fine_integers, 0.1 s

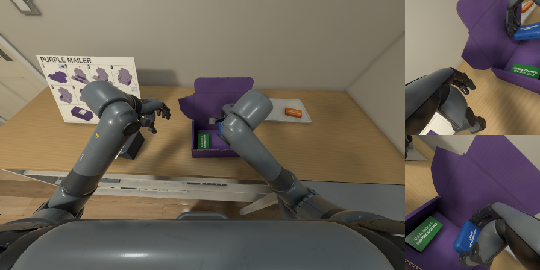R 456 -92 124, 1 0 -100, 100 4 1, 67, tips 17 8 124, 28 92 126, 6 91 125, -16 89 121. L 461 166 138, 2 0 -100, -92 40 -2, 62, tips 17 -8 124, 27 -86 125, 6 -86 125, -16 -87 121. Base. Head 0 55. Camera 123 1 540, 57 0 -82, 0 -100 0
45607,-9194,12376,21717,22644,67,6710,1677,811,12379,2766,9204,12607,560,9138,12475,-1634,8874,12099,46102,16571,13773,-17088,26134,-255,6187,1671,-793,12360,2717,-8640,12476,560,-8620,12466,-1614,-8660,12118,0,0,0,16,9589

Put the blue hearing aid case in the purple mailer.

45595,-6035,9377,21990,22458,155,5264,1704,2400,12280,2773,8889,12653,560,7932,12377,-1639,8826,12099,46078,16539,13785,-17085,26141,-272,6194,1673,-765,12360,2752,-8617,12478,560,-8570,12461,-1612,-8641,12118,2,-1,2,10,9587
